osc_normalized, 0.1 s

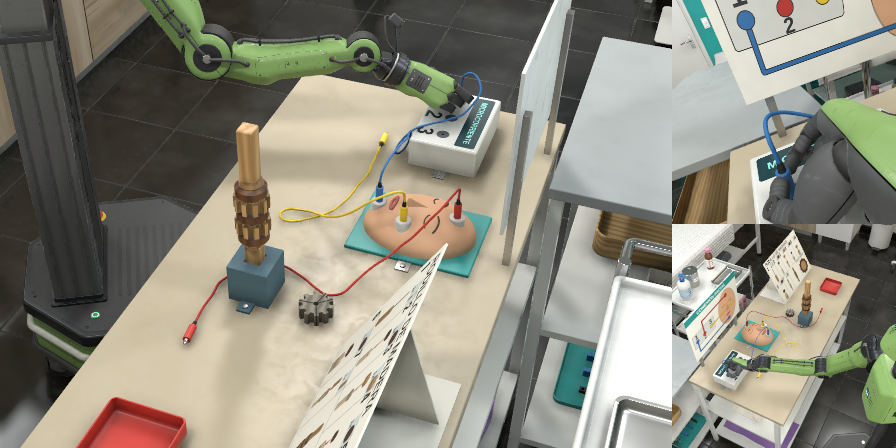R 713 -342 72, 70 33 -63, 47 -88 6, 1, tips 22 36 106, 18 58 108, 7 45 62, -10 43 56. Base. Camera 185 -1967 1155, 13 76 -64, 99 -17 0

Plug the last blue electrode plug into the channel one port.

[0.006, -0.001, 0.013, 0.000, 0.000, 0.000, 1.00, 0.000, 0.000, 0.000, 0.000, 0.000, 0.000, 0.000, 0.000, 0.000, 0.000, 0.000, 0.000, 0.000, 0.000, 0.000]
